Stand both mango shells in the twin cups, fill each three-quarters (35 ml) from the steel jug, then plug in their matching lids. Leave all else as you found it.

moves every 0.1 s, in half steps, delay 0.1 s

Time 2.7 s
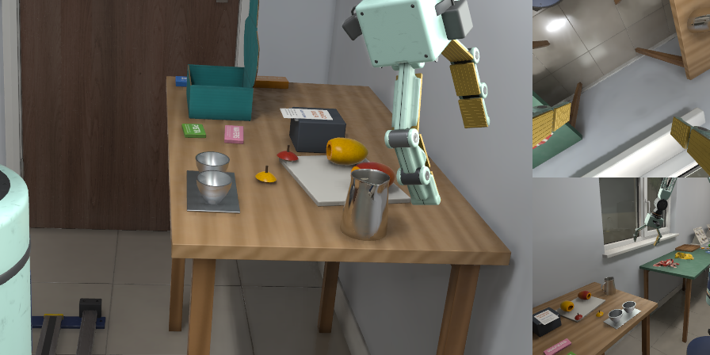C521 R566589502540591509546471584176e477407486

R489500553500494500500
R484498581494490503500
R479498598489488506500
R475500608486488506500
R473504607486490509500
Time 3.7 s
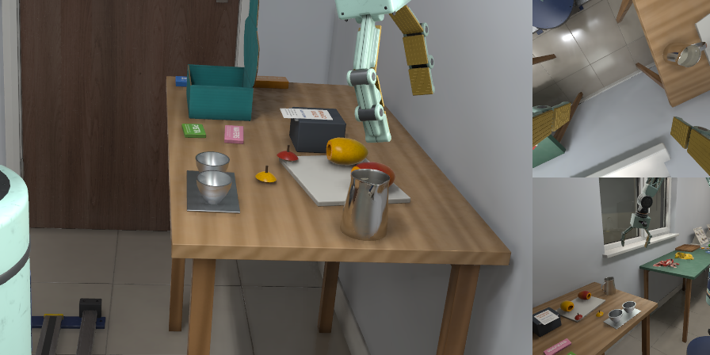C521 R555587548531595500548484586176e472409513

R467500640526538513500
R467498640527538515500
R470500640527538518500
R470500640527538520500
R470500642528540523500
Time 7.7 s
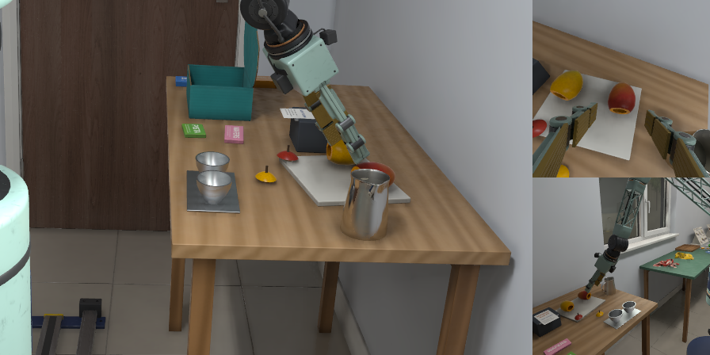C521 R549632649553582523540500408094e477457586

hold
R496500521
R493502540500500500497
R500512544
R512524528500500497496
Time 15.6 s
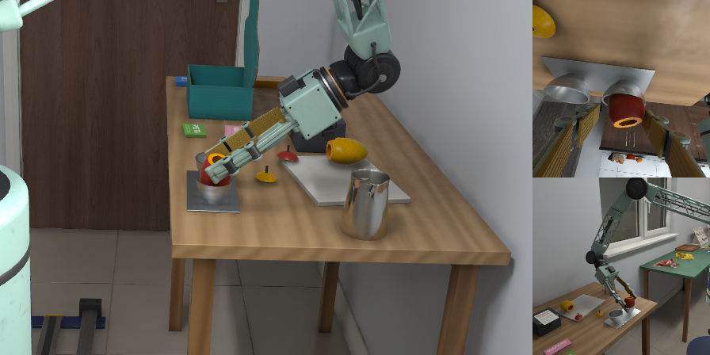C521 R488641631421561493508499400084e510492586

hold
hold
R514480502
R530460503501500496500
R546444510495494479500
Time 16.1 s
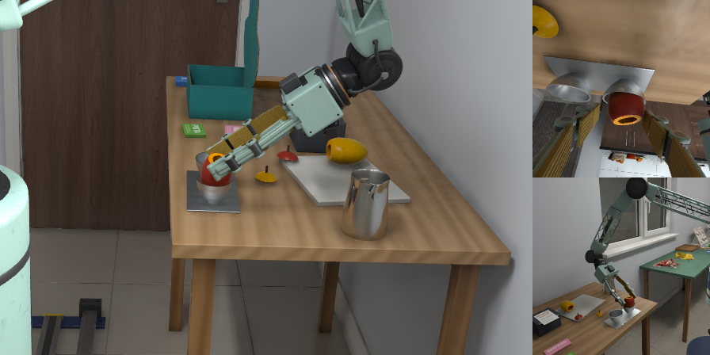C521 R490638632421561493508499400084e510492586

R552444521488488461500
R551458540481484444500
R550474552478482433503
R547486567481482427500
R547492575485484423505
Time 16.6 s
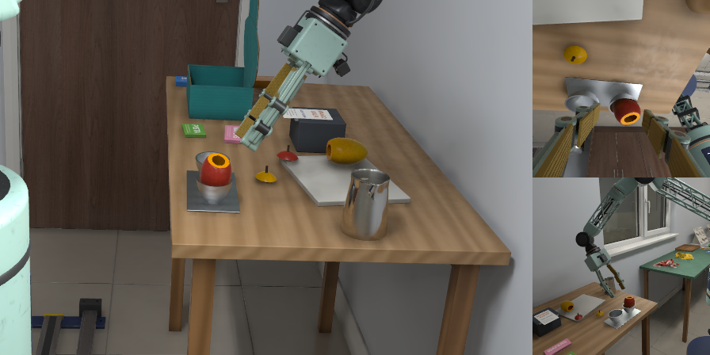C521 R504627640454586478514482403084e495475588

R550496581492486421500
R551498586498486421500
R552500588506486423500
R551504589513488427503
R549504588521486437500
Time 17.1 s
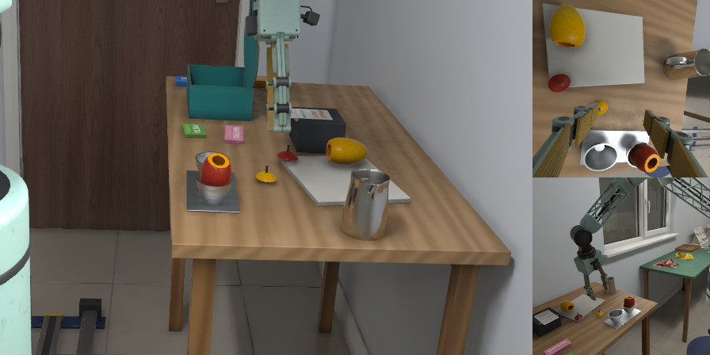C521 R517627662516595474508472404092e469470601

R548508586524486446500
R548512583528486452500
R549514582533486459500
R546516574532486469500
R540518557523490481503
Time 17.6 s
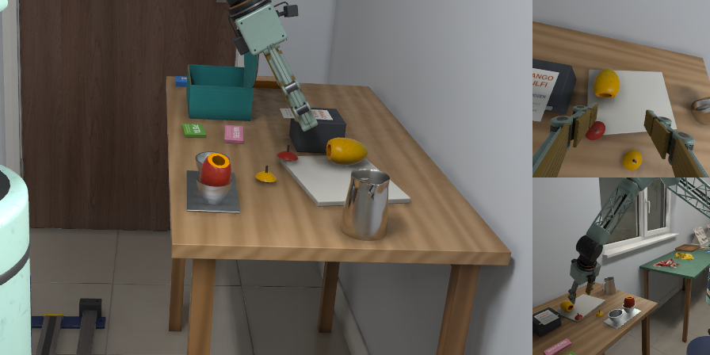C521 R530629684554584497509491401092e457474607

R531518537515494490503
R522512521510496493503
R514506511
hold
hold
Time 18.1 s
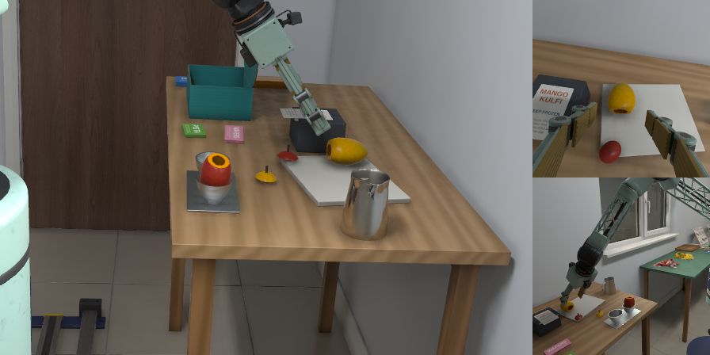C521 R536633691559580507512499401095e458478610

hold
hold
hold
hold
R514520500500496500497
R528542499500494500495
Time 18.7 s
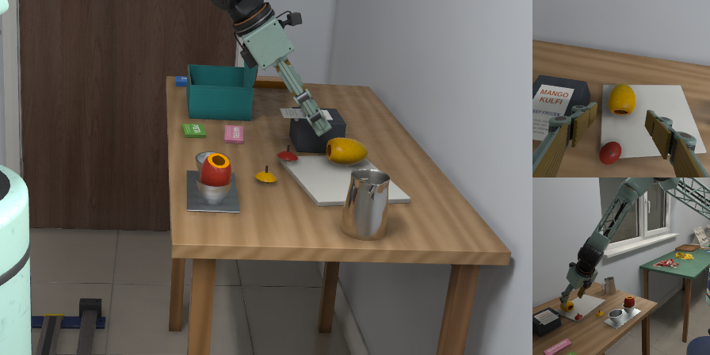C521 R536633691559580507513500401095e459478610

R542562502501494501500
R544562503501494501497
R537550505
R528536505
R517522505
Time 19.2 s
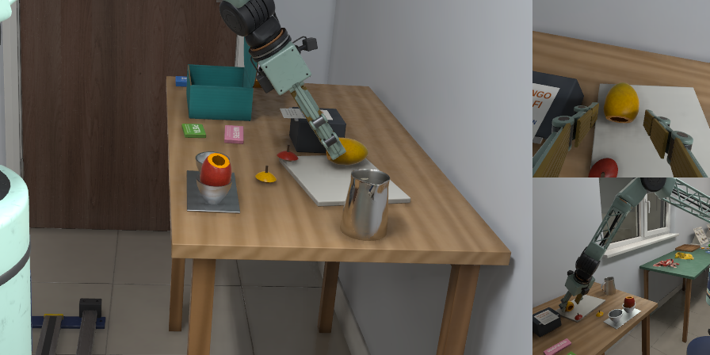C521 R546646692558581509517499401089e467489612

R511516502501498499500
hold
R503500500
hold
R500502500501500499472
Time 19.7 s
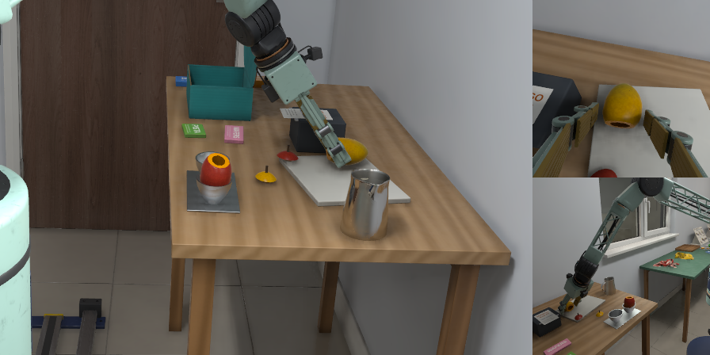C521 R548650693559580510518500402089e469492613

hold
R500500500500500500500
hold
hold
hold
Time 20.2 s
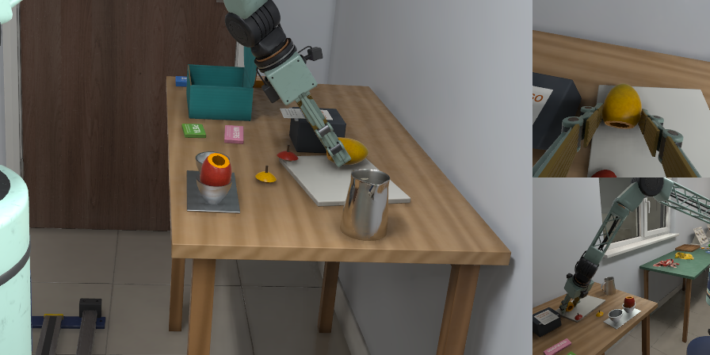C521 R549650693559580511518500402068e469493613

hold
hold
R499476499
R494450497499502501500
R471430484492508506500
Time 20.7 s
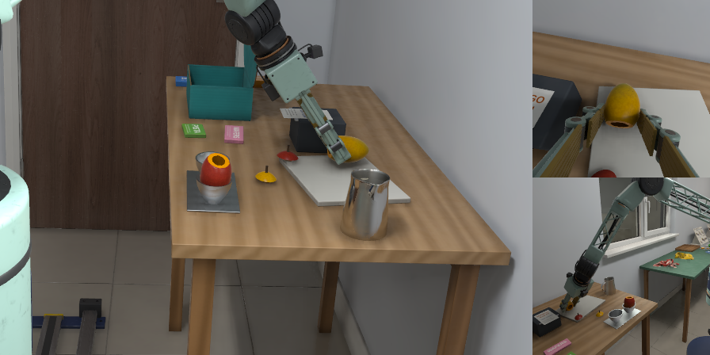C521 R548647692559580511518500402064e468491612

R448428470483516512500
R432440464477518519500
R425454463474518528500
R427468461477516536500
R425472460480516544500
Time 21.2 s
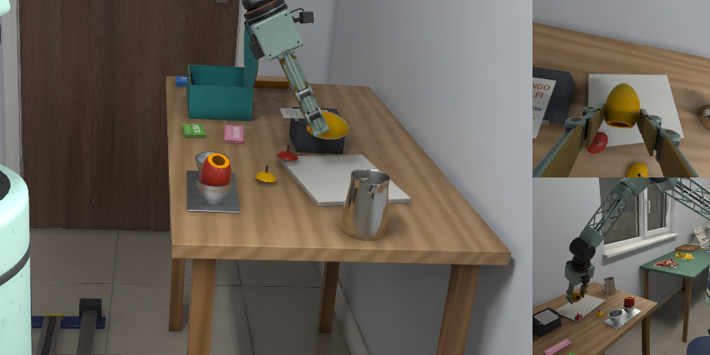C521 R534632684546588491506487401064e462479609

R422472460485514551500
R420476460489510561500
R418476459494508568500
R420478460498508575500
R418482461504508581500
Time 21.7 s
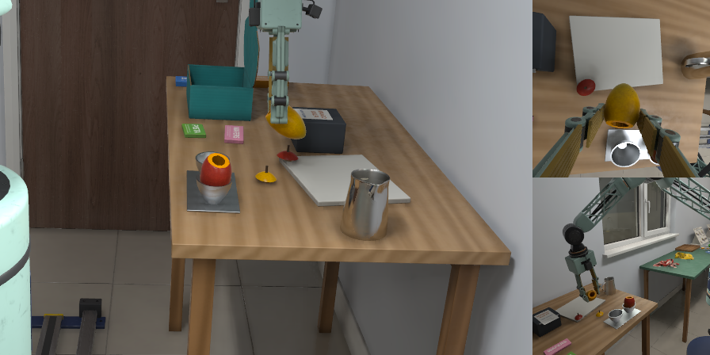C521 R513625672500598479507479403064e469475603

R421484461510508583500
R425488463514508582500
R430492467515508577500
R440500471516508570500
R453508477513508553500
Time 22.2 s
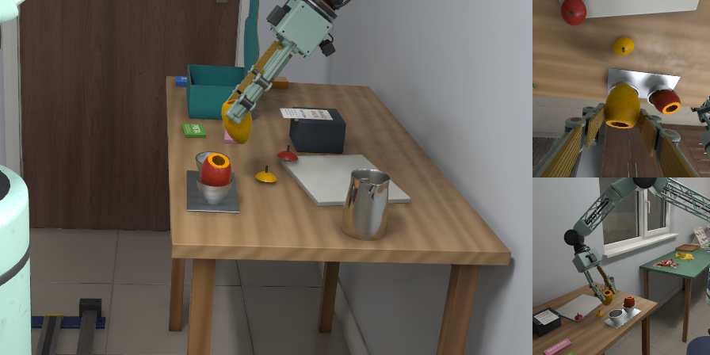C521 R493622662440579488511494401064e490481596

R464516483507506537500
R477518489502504521500
R489518495
R497510497499500504500
hold
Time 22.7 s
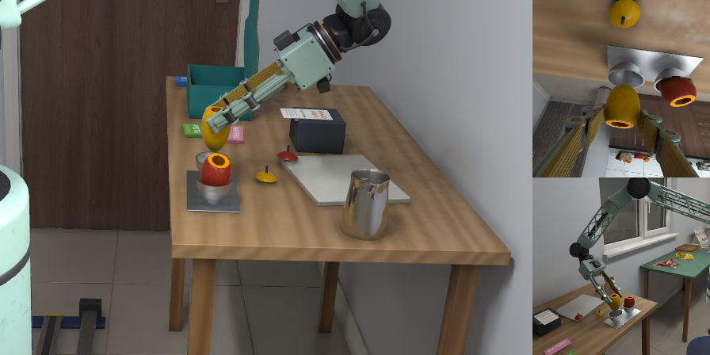C521 R486626658422563494508500400064e500492594

hold
hold
R497522500501500499500
R497542500
R497550500
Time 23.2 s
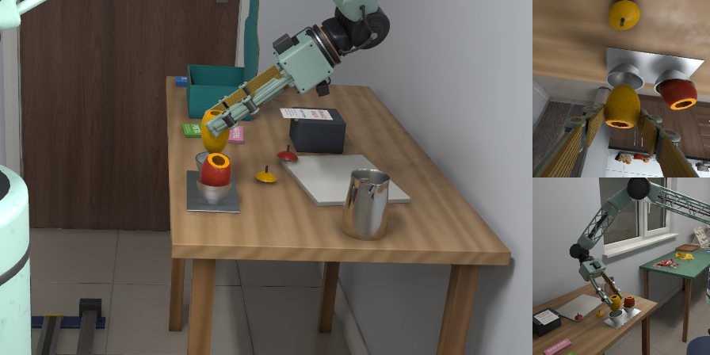C521 R486629658423563493508500400064e500493595

R501544501
R500536500
R500528500
R500518500
R500512500
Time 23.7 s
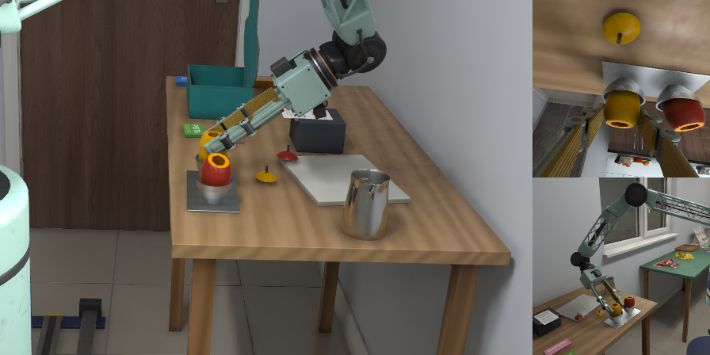C521 R486640658422562493508500400064e502502598

hold
hold
R500500500
hold
R500500500500500500520
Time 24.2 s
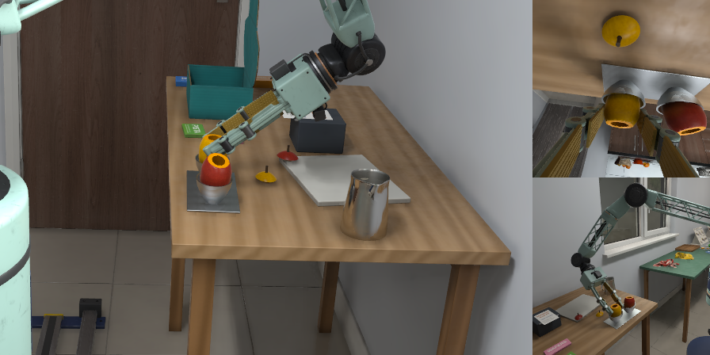C521 R486641658423563494508500400064e502503598

hold
hold
hold
hold
hold
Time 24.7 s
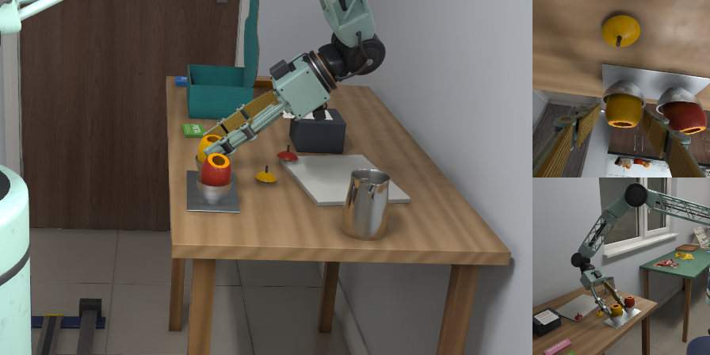C521 R486641658423563494508500400084e502502598

hold
hold
R513480501
R530460501503498497500
R549442497511486488500
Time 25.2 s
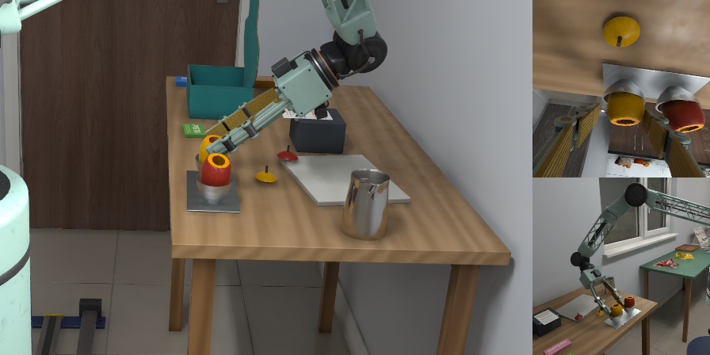C521 R488638658423563494508500400084e502502597

R562436490519470480506
R573444478522454474500
R581458466522444468511
R586470458519436468500
R588474454515430470506
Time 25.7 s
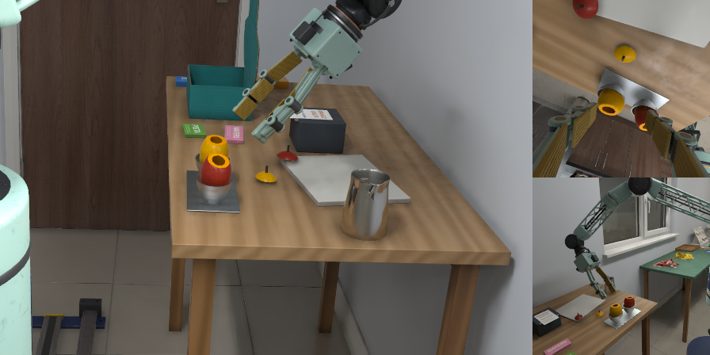C521 R506624653441579484543514411095e499488592

R592480452509428473500
R590482448502426474505
R590484445498426476500
R589488446494424480506
R589494444488424483500
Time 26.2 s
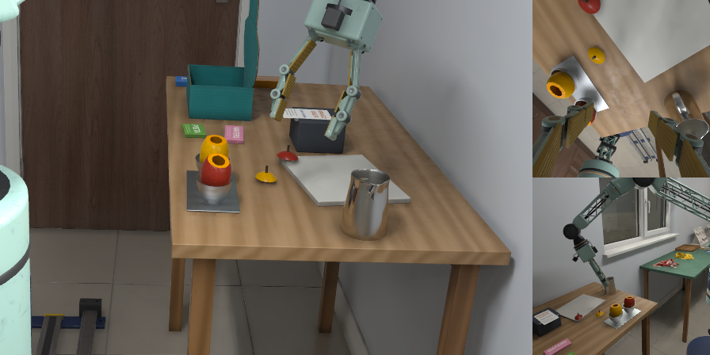C521 R530619640475590464590508457110e494479591

R586496444483426486503
R578498447481436491500
R565504454481446493500
R551510460484464493500
R537510469489480495500
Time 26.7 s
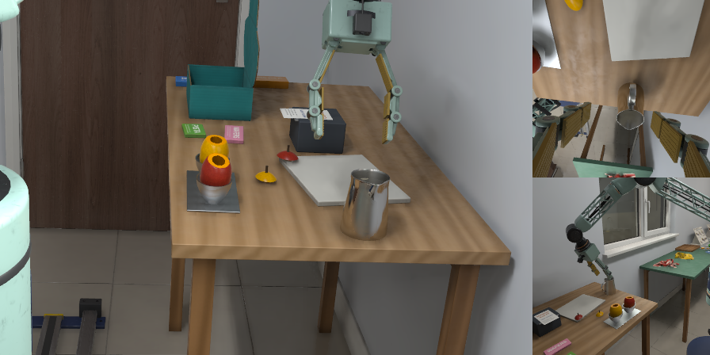C521 R551619626504585448599502511116e492478592

R526510478493490496500
R514510485
hold
hold
R500500500
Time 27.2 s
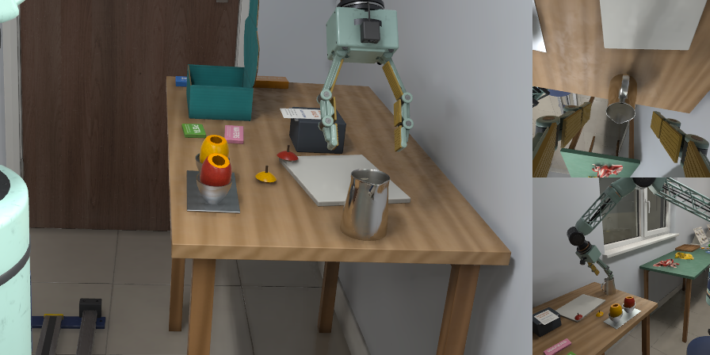C521 R555621622509583445599500517116e493479592

hold
R501504499500500500497
R503522491
R504542481500500500494
R506564473
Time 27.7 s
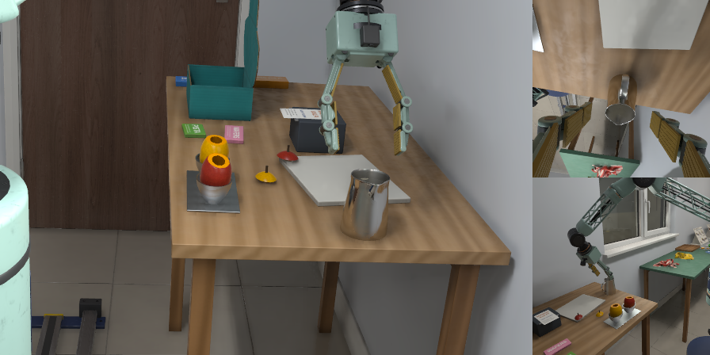C521 R555624621509583445599500517110e493480592

R509572467500500500497
R507570463
R506562462
R503544470
R502532477
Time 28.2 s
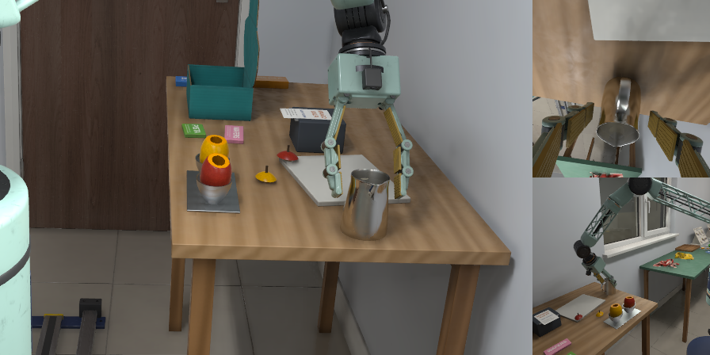C521 R557642612509582444599501516106e499488593

R502520486
R501514490
hold
hold
hold
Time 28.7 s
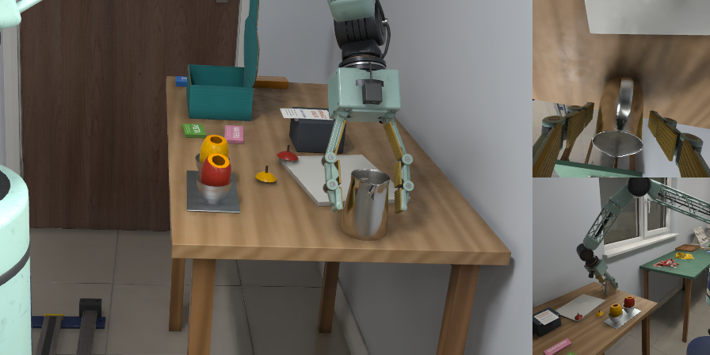C521 R558646609509583445599500517106e501489592

R500500500500500500460
R500500500500500500460
R500500500500500500460
R500500500500500500465
hold
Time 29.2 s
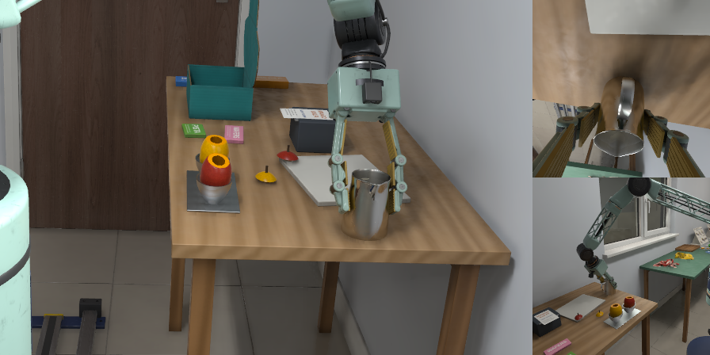C521 R558646609509583445599500517080e501489592

hold
hold
hold
R500482500
R497458500
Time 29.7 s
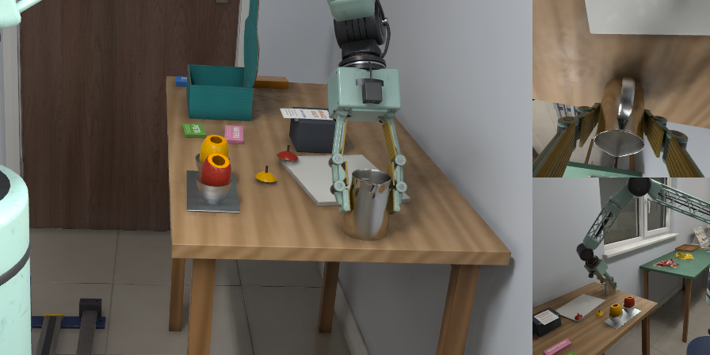C521 R558646609509583445599500517079e501489592

R485430505500492500500
R468414511500484500500
R448412517500474500500
R431418520499468501500
R419428525497464500500
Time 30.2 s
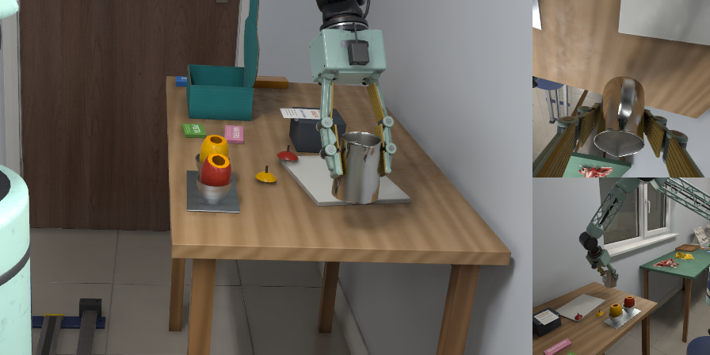C521 R550627611518584448595499532079e491473589

R413438528499464501500
R409448530504464507500
R409458527513466512500
R413466525519470518500
R417474524523472522500
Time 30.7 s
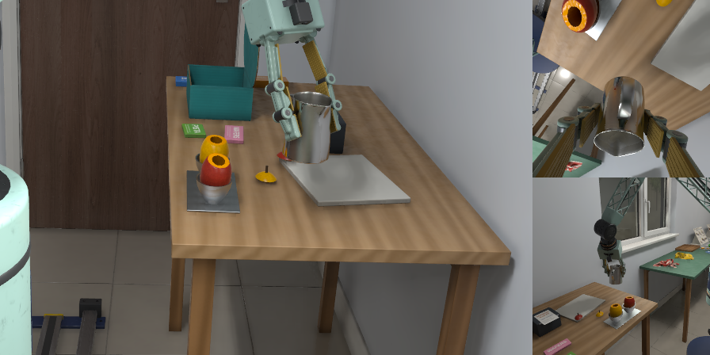C521 R526613618532587462578498562079e467450585

R423482524523474528500
R426488523522476529500
R427494525524476530500
R429498523522476532500
R434500520522476532500
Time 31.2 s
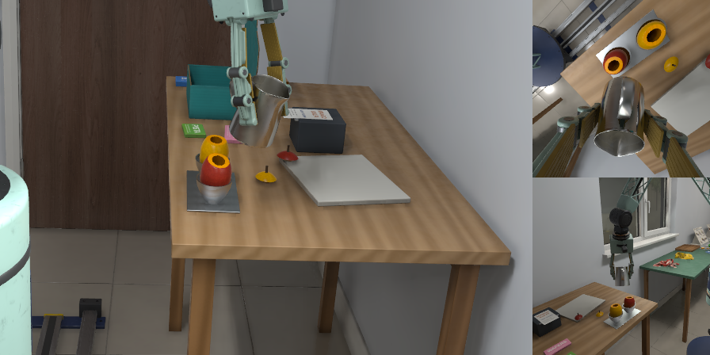C521 R505611624518598487560499580079e458434572

R438504522519478532500
R441510519518478531500
R441514519515478531500
R441520519515478531500
R440526523514476529500
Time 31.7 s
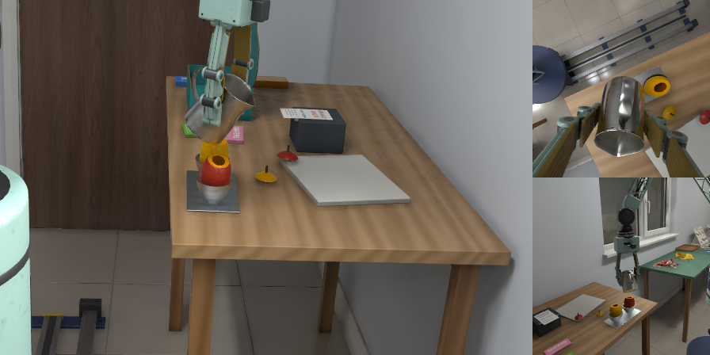C521 R488613628494600503541500591079e460431567

R438538524512474531500
R437546523511472529500
R450554518509478522500
R465552514508486515500
R483544509505492510500
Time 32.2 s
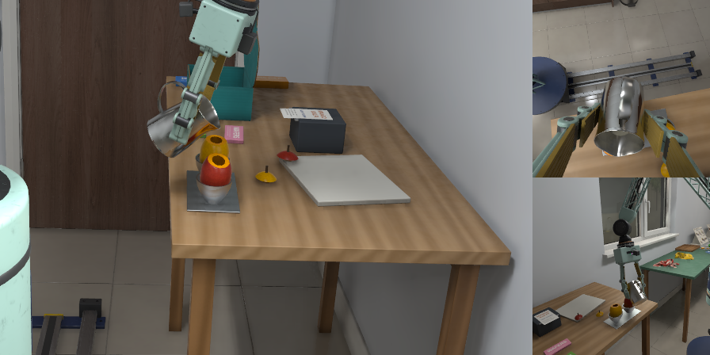C521 R472625633472596506520500598079e466441576

R496536504503496506500
R503524503
R506512500
R503504500500500500500
hold
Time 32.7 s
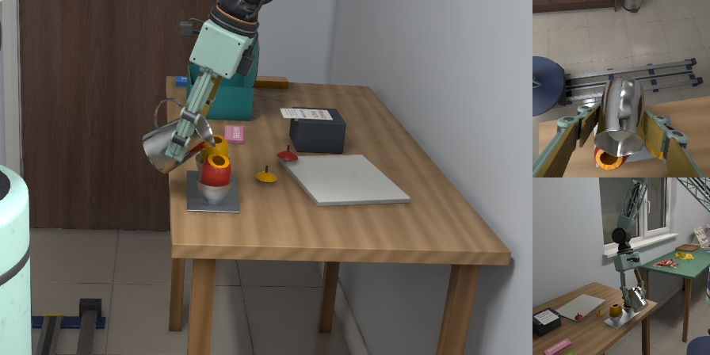C521 R471633634468595506517499599079e471448581

R501498501
hold
hold
hold
R503496494502500507500
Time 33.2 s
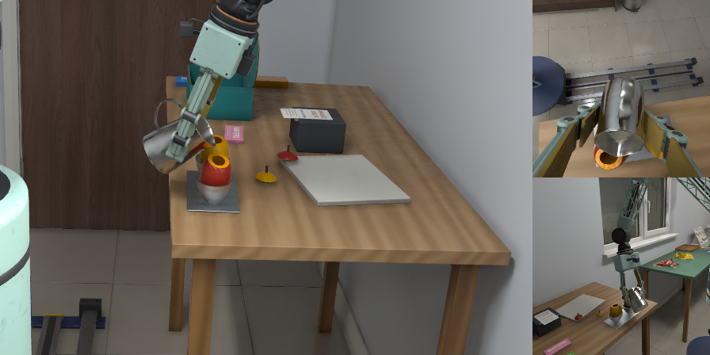C521 R471633634468595506517499599079e471448581

R505496491503500511500
R508496491503500514500
R507496490502500516500
R504496493502500516500
R503496497503500511500
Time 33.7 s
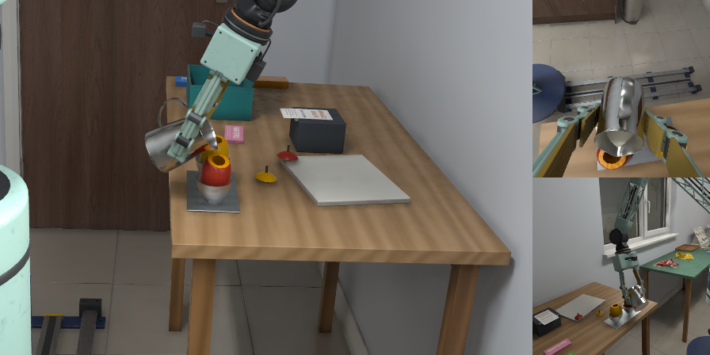C521 R472632632459591507516500599079e476450580

R500496500502500507500
hold
R501498499500500503500
hold
R500496500503500503500
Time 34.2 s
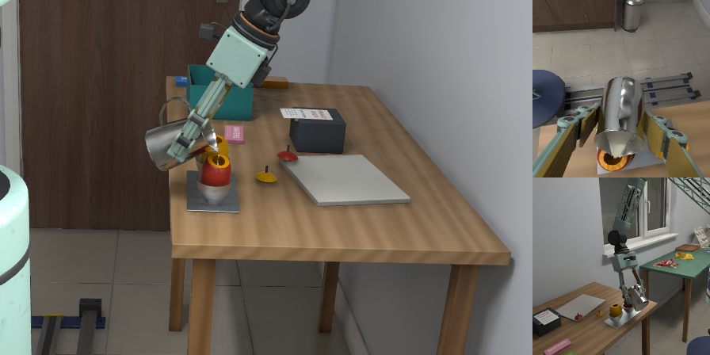C521 R473632632455589508516499599079e480452580

R500496500
R501498499500500503500
hold
R501498501500500503500
R500496500
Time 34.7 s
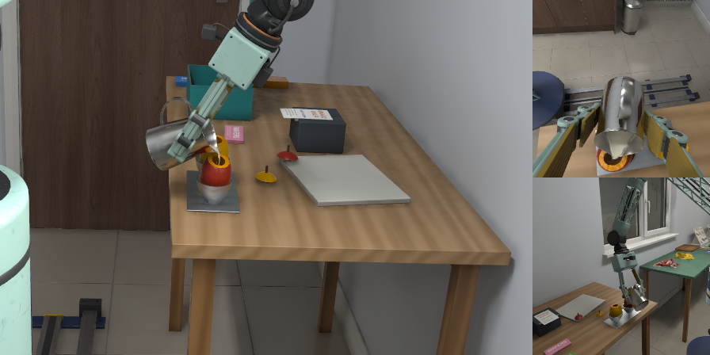C521 R473632632453588508516499599079e481453579

R501496499500500503500
hold
R500498500500500503500
hold
R500498500500500503500
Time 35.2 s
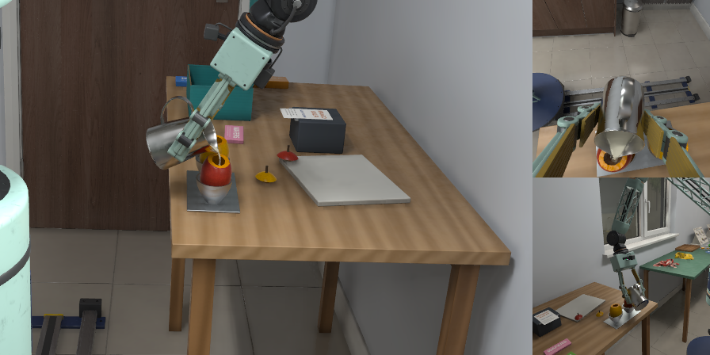C521 R473632632452587509516499599079e482453579

R501496499502500504500
hold
hold
hold
hold
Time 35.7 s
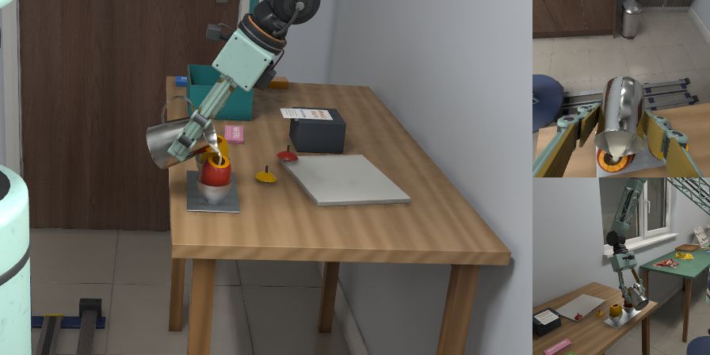C521 R473631632450586509516499599079e483454579

hold
hold
hold
hold
hold
